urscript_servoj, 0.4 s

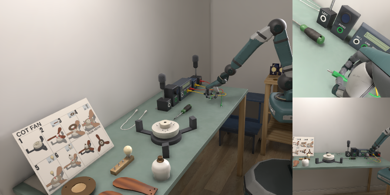R joints 5 8 133 0 18, 520 -13 41, 7 18 -98, 94 -33 0, 0, tips 18 35 106, 19 55 108, 7 43 64. Torso joints 484. Base. Camera 463 1680 746, 27 -89 -37, -96 -25 -10
servoj([0.0828, 0.1477, 2.3267, -0.0067, 0.3163])
rq_move(255)
set_thumb([0.018, 0.035, 0.106])
set_index([0.019, 0.055, 0.108])
set_middle([0.007, 0.043, 0.064])
set_torso([0.484])
set_base([0.000, 0.000, 0.0000])

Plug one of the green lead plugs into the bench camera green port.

servoj([0.0822, 0.1298, 2.3214, 0.0176, 0.3167])
set_thumb([0.018, 0.040, 0.103])
set_index([0.020, 0.048, 0.105])
set_middle([0.007, 0.044, 0.062])
set_base([0.000, 0.000, 0.0001])
